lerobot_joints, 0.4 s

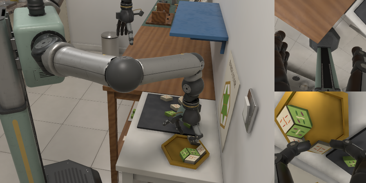R joints 112 65 -120 90 -80 8 8, 513 -482 58, 1 -2 -100, -27 96 -2, 33, tips 0 -26 129, 23 102 129, 0 24 130, -23 102 129. L joints 141 23 -117 108 -72 42 -100, 473 108 272, 0 0 -100, 0 -100 0, 126, tips 0 76 145, 23 -74 147, 0 -74 147, -23 -74 147. Torso joints 688. Base. Camera 34 -1141 741, 32 79 -52, 93 -37 2
{"right_j1.pos": 111.9, "right_j2.pos": 65.1, "right_j3.pos": -119.8, "right_j4.pos": 90.1, "right_j5.pos": -80.1, "right_j6.pos": 7.9, "right_j7.pos": 8.0, "right_grip.pos": 26, "right_thumb_x.pos": 0.0, "right_thumb_y.pos": -26.4, "right_thumb_z.pos": 129.0, "right_index_x.pos": 23.0, "right_index_y.pos": 102.3, "right_index_z.pos": 129.1, "right_middle_x.pos": 0.0, "right_middle_y.pos": 24.4, "right_middle_z.pos": 130.1, "right_ring_x.pos": -23.0, "right_ring_y.pos": 102.4, "right_ring_z.pos": 129.1, "left_j1.pos": 140.6, "left_j2.pos": 23.4, "left_j3.pos": -117.3, "left_j4.pos": 107.8, "left_j5.pos": -71.7, "left_j6.pos": 42.0, "left_j7.pos": -99.9, "left_grip.pos": 100, "left_thumb_x.pos": 0.0, "left_thumb_y.pos": 75.7, "left_thumb_z.pos": 144.9, "left_index_x.pos": 23.0, "left_index_y.pos": -74.0, "left_index_z.pos": 146.6, "left_middle_x.pos": 0.0, "left_middle_y.pos": -74.0, "left_middle_z.pos": 146.6, "left_ring_x.pos": -23.0, "left_ring_y.pos": -74.0, "left_ring_z.pos": 146.6, "t1.pos": 687.9, "forward.pos": 0.0, "left.pos": 0.0, "turn_left.pos": 0.0}

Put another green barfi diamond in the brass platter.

{"right_j1.pos": 112.7, "right_j2.pos": 55.6, "right_j3.pos": -121.4, "right_j4.pos": 96.4, "right_j5.pos": -76.2, "right_j6.pos": 10.0, "right_j7.pos": 30.7, "right_grip.pos": 26, "right_thumb_x.pos": 0.0, "right_thumb_y.pos": -26.2, "right_thumb_z.pos": 129.1, "right_index_x.pos": 23.0, "right_index_y.pos": 101.9, "right_index_z.pos": 129.7, "right_middle_x.pos": 0.0, "right_middle_y.pos": 24.5, "right_middle_z.pos": 130.1, "right_ring_x.pos": -23.0, "right_ring_y.pos": 101.9, "right_ring_z.pos": 129.6, "left_j1.pos": 140.8, "left_j2.pos": 23.3, "left_j3.pos": -117.2, "left_j4.pos": 107.7, "left_j5.pos": -71.8, "left_j6.pos": 42.2, "left_j7.pos": -100.0, "left_grip.pos": 100, "left_thumb_x.pos": 0.0, "left_thumb_y.pos": 75.7, "left_thumb_z.pos": 144.9, "left_index_x.pos": 23.0, "left_index_y.pos": -74.0, "left_index_z.pos": 146.6, "left_middle_x.pos": 0.0, "left_middle_y.pos": -74.0, "left_middle_z.pos": 146.6, "left_ring_x.pos": -23.0, "left_ring_y.pos": -74.0, "left_ring_z.pos": 146.6, "t1.pos": 686.7, "forward.pos": 0.1, "left.pos": -0.1, "turn_left.pos": 0.0}
